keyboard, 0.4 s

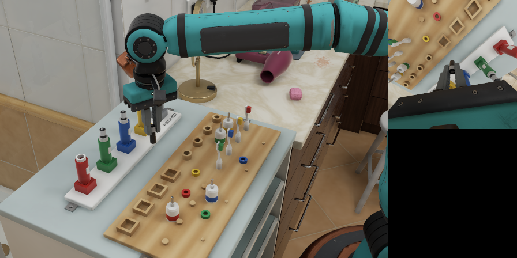R -90 615 871, 0 100 0, -85 0 -52, 12. Camera 735, 1 58 82, 100 -1 0

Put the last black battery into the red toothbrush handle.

> a75 r24 s39 x12
